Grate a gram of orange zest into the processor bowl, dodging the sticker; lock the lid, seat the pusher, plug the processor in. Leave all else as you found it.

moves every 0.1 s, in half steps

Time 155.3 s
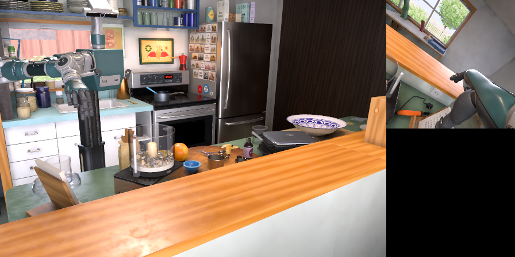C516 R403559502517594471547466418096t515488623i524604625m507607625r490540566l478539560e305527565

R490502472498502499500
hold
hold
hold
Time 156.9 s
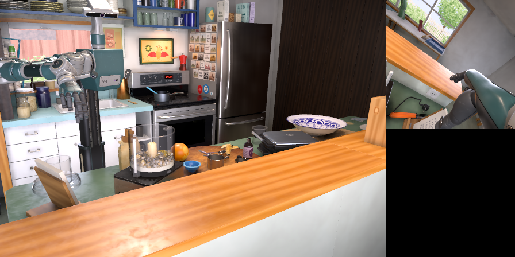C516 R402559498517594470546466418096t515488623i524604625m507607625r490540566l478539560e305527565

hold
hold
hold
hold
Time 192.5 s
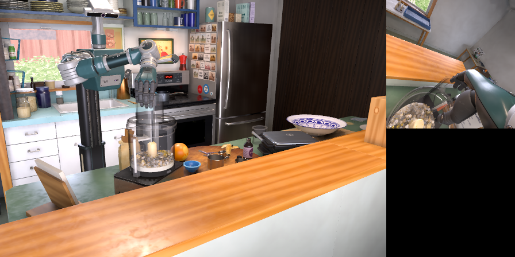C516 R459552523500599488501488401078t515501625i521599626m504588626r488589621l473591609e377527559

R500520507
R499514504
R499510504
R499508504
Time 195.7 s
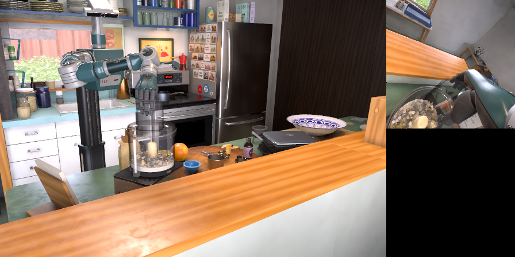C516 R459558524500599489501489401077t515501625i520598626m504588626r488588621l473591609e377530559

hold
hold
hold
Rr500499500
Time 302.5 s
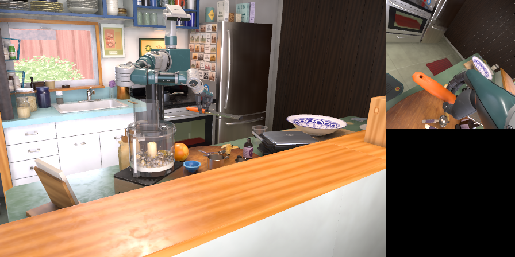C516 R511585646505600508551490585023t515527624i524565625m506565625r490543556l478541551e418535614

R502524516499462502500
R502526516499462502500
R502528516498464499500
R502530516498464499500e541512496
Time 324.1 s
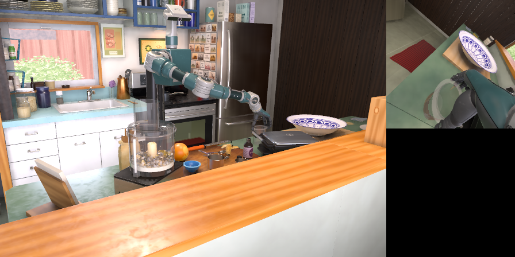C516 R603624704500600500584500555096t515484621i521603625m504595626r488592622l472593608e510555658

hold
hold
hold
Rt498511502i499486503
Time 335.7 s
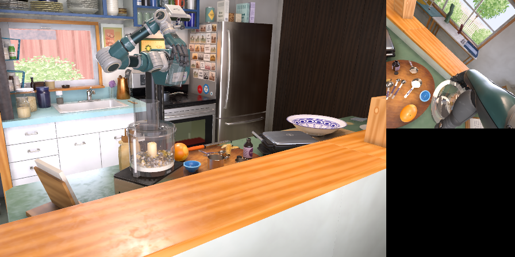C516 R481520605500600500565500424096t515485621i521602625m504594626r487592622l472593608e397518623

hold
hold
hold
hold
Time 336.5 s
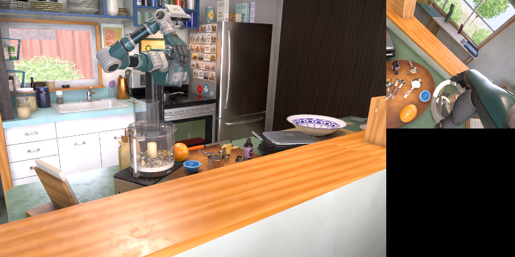C516 R481520605500600500565500424096t515485621i521602625m504594626r487592622l472593608e397518623

hold
hold
hold
B499499501
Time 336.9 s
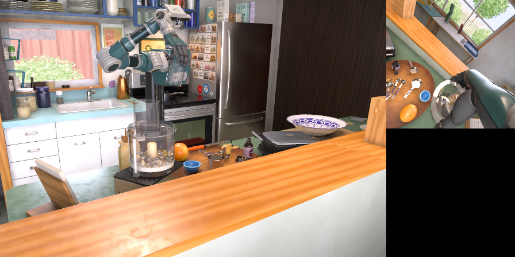C516 R481520605500600500565500424096t515485621i521602625m504594626r487592622l472593608e397518623

B497496503
B494491507
R496498502 B490485511
B487480515
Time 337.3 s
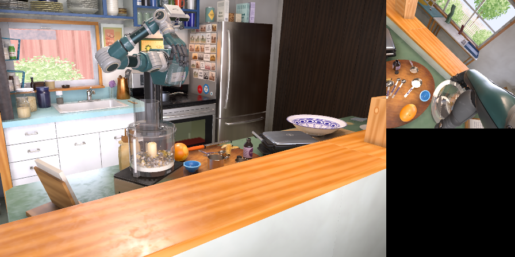C516 R480520605500600500566500425096t515485621i521602625m504594626r487592622l472593608e395518620

B484476519
B481473522
B479469525
B477465527
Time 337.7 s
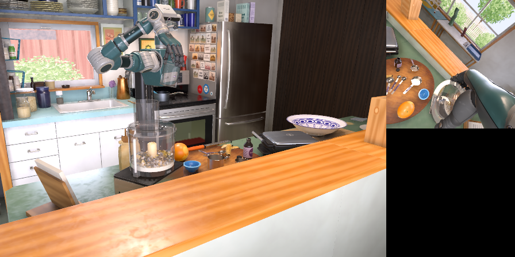C516 R474520602500600500571500430096t515485621i521602625m504594626r487592622l472593608e389518612

B475461529
B473459532
B472457534
B470455535
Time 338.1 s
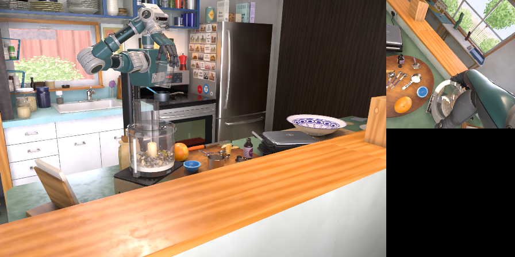C516 R467520597500600501577500437096t515485621i521602625m504594626r487592622l472593608e381518599

B469453536
B469452537
B469451538
B469452537
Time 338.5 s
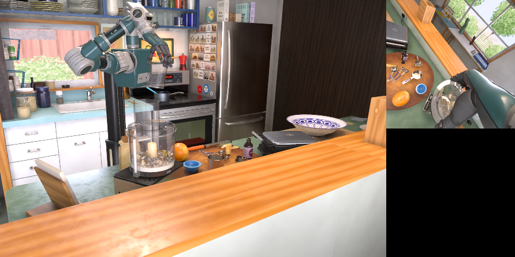C516 R460520592500600500583500445096t515485621i521602625m504594626r487592622l472593608e374518583

B470453537
B470454536
B471455535
B472457533
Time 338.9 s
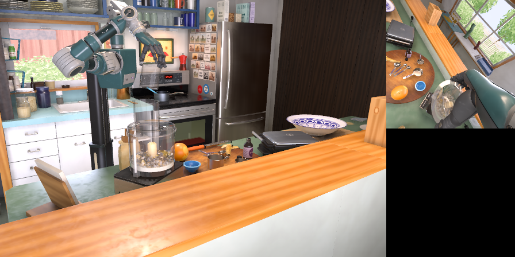C516 R453520584500600500590500456096t515485621i521602625m504594626r487592622l472593608e369518567

B474460531
B476463529
B478467526
B480471523
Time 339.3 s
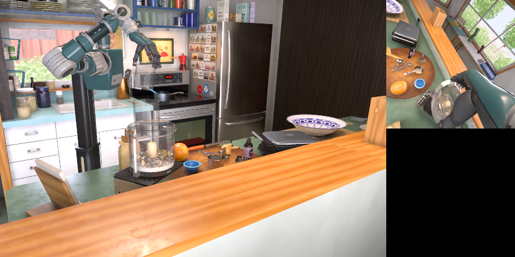C516 R448520578500600500593500464096t515485621i521602625m504594626r487592622l472593608e366518553

B483475520
B486479517
B488483513
B491488509
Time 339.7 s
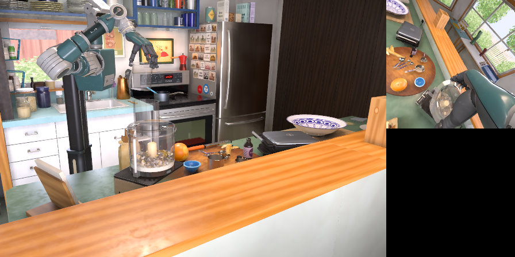C516 R446520574500600500595500469096t515485621i521602625m504594626r487592622l472593608e365518545

B495493506
hold
hold
hold
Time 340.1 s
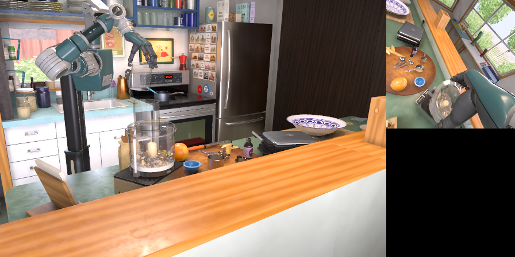C516 R445520574500600500595500470096t515485621i521602626m504594626r487592622l472593608e365518544

hold
hold
hold
hold
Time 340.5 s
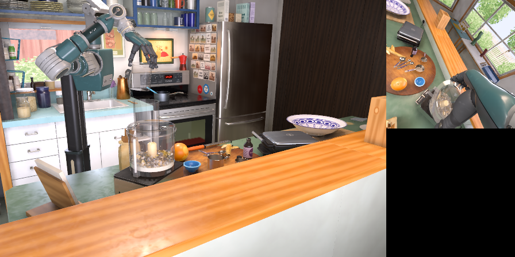C516 R445520574500600500595500470096t515485621i521602626m504594626r487592622l472593608e365518544

hold
hold
hold
hold
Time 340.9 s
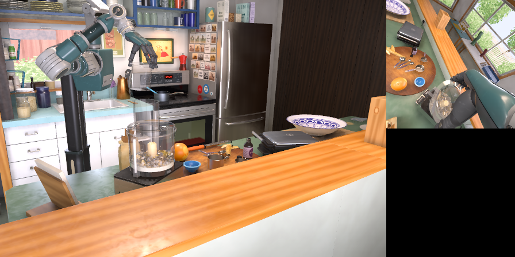C516 R445520574500600500595500470096t515485621i521602626m504594626r487592622l472593608e365518544

R496498502
hold
R498496492503502499500
R503494463508504498500
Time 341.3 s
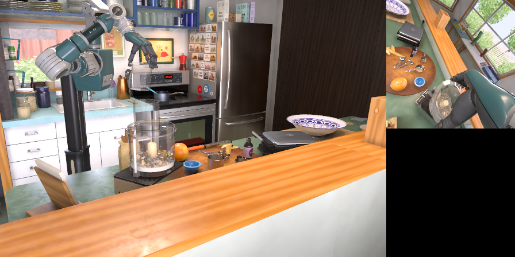C516 R445520573500600501595501469096t515485621i521602626m504594626r487592622l472593608e364518544

R505494438512506496500
R504494428515508496500
R505492431515508496500
R507490432515508496500
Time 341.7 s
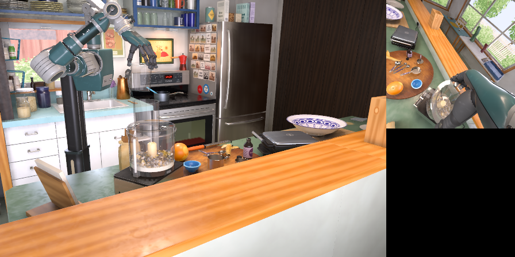C516 R447518558503599512593502465096t515485621i521602626m504594626r487592622l472593608e360520544

R507490432515508496500
R507492432513508494500
R507494432512508496500
R507494435512506496500
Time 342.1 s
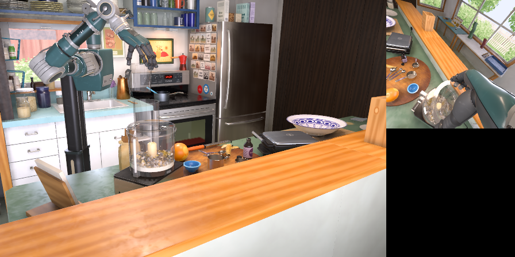C516 R449517543507597523591504459096t515485621i521602626m504593626r487592622l472593608e359521544

R510496442509504497500
R513500448506504499500
R517504456503504499500
R521508461
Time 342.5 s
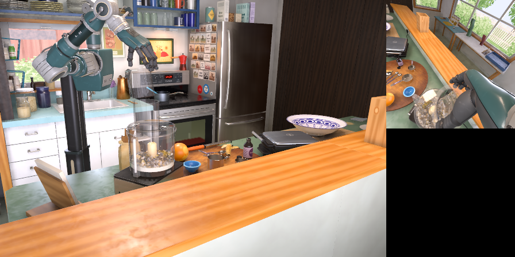C516 R453517531508595529590505457082t514492623i520592628m505586626r487592622l472593608e362520544

R518508469t501516504i501493499m499501499l500501500
R509504487t502516504i501493498m499503499
Rm499503499
Rt501507501
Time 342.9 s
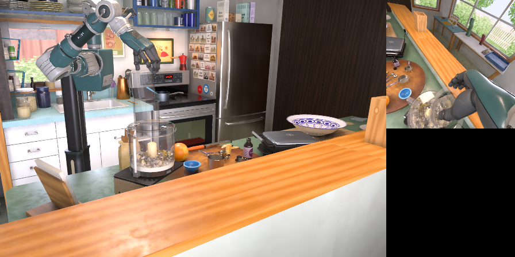C516 R456519526508595529590505457063t515507627i520584627m504586625r487592622l472594607e365519544

Rt500502500m500501500
Rt500498500i501501500
Rt500496500i501502500m500502501
R499498504t500491497i501509499m500505500
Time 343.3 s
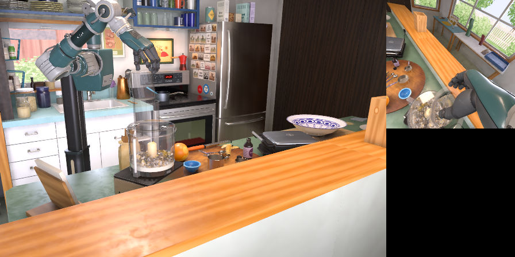C516 R455519526509595529590505457063t515509627i521584626m504588625r487592622l472594607e365519544

Ri500508499
hold
hold
hold
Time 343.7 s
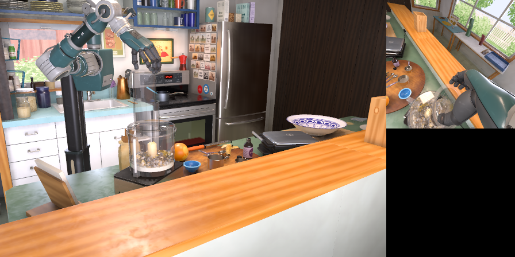C516 R456519526509595529590505457075t515502624i521592625m504593625r487592622l472594607e365519544

hold
hold
hold
hold
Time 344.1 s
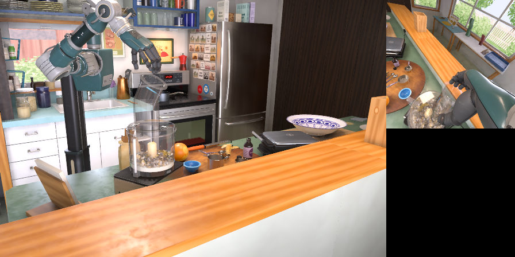C516 R456519526509595529590505457076t515501624i521592625m504593625r487592622l472594607e365519544

hold
hold
hold
hold
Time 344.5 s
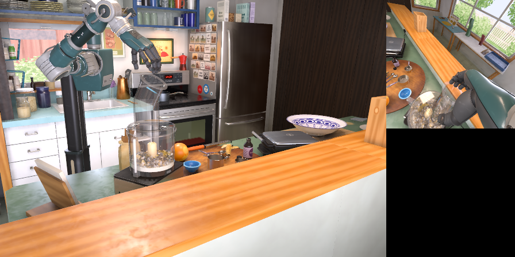C516 R456519526509595529590505457076t515501624i521592625m504593625r487592622l472594607e365519544

hold
hold
hold
hold
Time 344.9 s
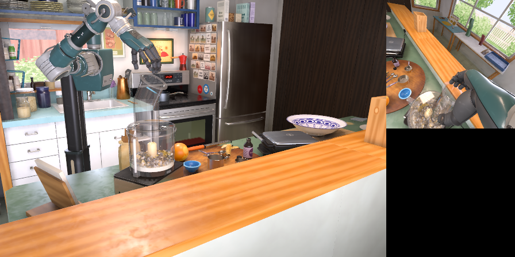C516 R456519526509595529590505457076t515501624i521592625m504593625r487592622l472594607e365519544

hold
hold
hold
hold
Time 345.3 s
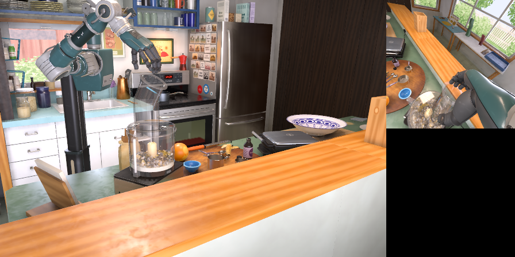C516 R456519526509595529590505457076t515501624i521592625m504593625r487592622l472594607e365519544

hold
hold
hold
hold
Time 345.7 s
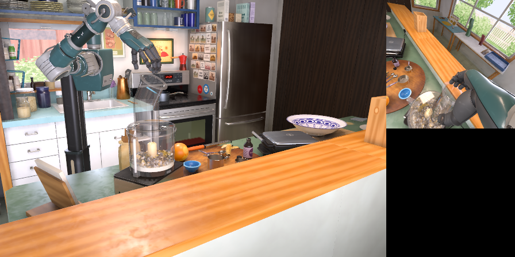C516 R456519526509595529590505457076t515501624i521592625m504593625r487592622l472594607e365519544

hold
hold
hold
hold
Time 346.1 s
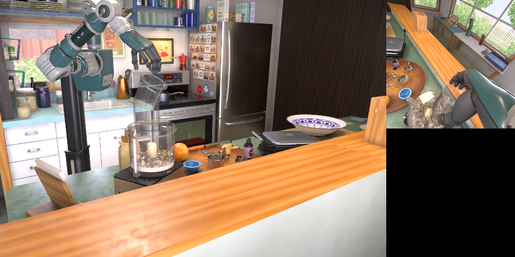C516 R456519526509595529590505457076t515501624i521592625m504593625r487592622l472594607e365519544

hold
hold
hold
hold
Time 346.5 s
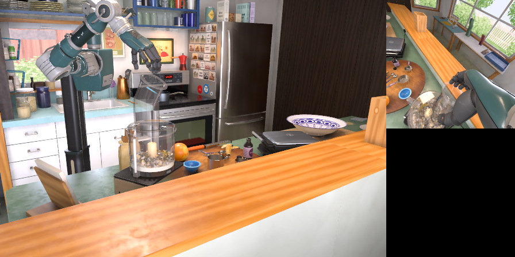C516 R456519526509595529590505457076t515501624i521592625m504593625r487592622l472594607e365519544

hold
hold
hold
hold
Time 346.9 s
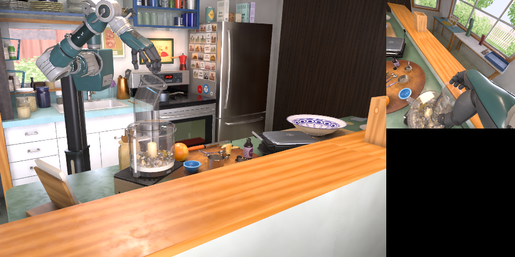C516 R456519526509595529590505457076t515501624i521592625m504593625r487592622l472594607e365519544

hold
hold
hold
hold
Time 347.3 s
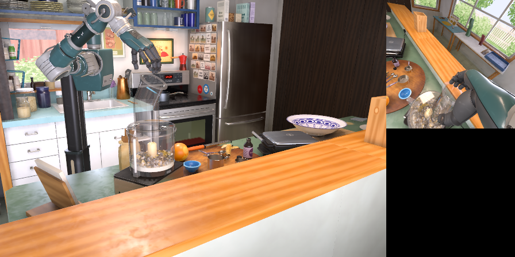C516 R456519526509595529590505457076t515501624i521592625m504593625r487592622l472594607e365519544

hold
hold
hold
hold
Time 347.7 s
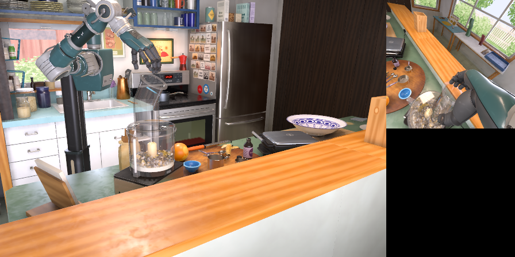C516 R456519526509595529590505457076t515501624i521592625m504593625r487592622l472594607e365519544

hold
hold
hold
hold
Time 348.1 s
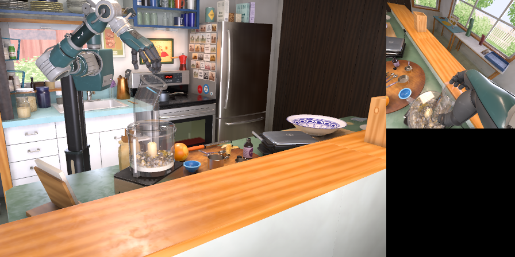C516 R456519526509595529590505457076t515501624i521592625m504593625r487592622l472594607e365519544

hold
hold
hold
hold
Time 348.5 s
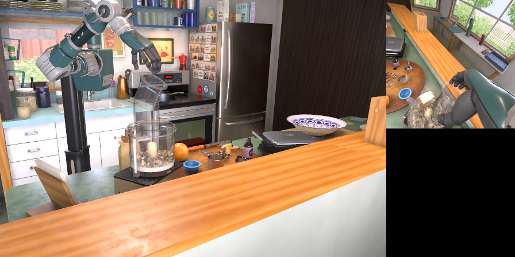C516 R456519526509595529590505457076t515501624i521592625m504593625r487592622l472594607e365519544

hold
hold
hold
hold
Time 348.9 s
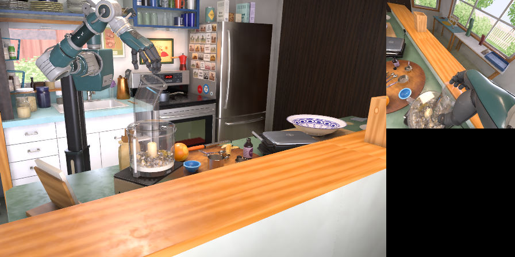C516 R456519526509595529590505457076t515501624i521592625m504593625r487592622l472594607e365519544

hold
hold
hold
hold
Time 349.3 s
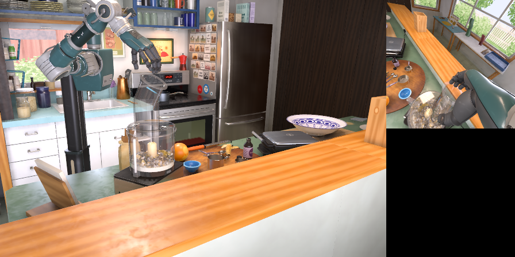C516 R456519526509595529590505457076t515501624i521592625m504593625r487592622l472594607e365519544

hold
hold
hold
hold
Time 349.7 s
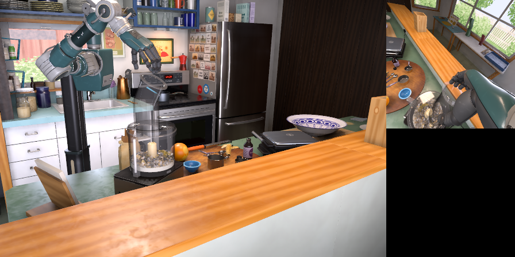C516 R456519526509595529590505457076t515501624i521592625m504593625r487592622l472594607e365519544

hold
hold
hold
hold
